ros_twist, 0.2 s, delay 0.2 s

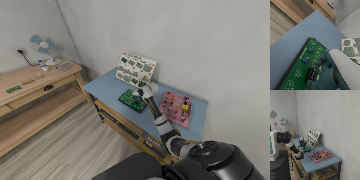R 520 -275 46, 4 -2 -100, 88 48 2, 18, tips 15 24 124, 15 70 125, 7 46 63, -10 43 56, -22 42 51. Base. Head -26 41. Camera 84 -41 636, 65 -33 -68, -44 -90 1

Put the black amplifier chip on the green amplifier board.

twist: {linear: {x: -0.008, y: -0.003, z: -0.007}, angular: {x: 0.00, y: 0.00, z: 0.00}}
gripper: {position: 0.003}
thumb: {thumb_x: 0.000, thumb_y: 0.000, thumb_z: 0.000}
index: {index_x: 0.000, index_y: 0.000, index_z: 0.000}
middle: {middle_x: 0.000, middle_y: 0.000, middle_z: 0.000}
ring: {ring_x: 0.000, ring_y: 0.000, ring_z: 0.000}
little: {little_x: 0.000, little_y: 0.000, little_z: 0.000}
cmd_vel: {linear: {x: 0.000, y: 0.000}, angular: {z: 0.00}}
head: {pan: 0.00, tilt: 0.00}
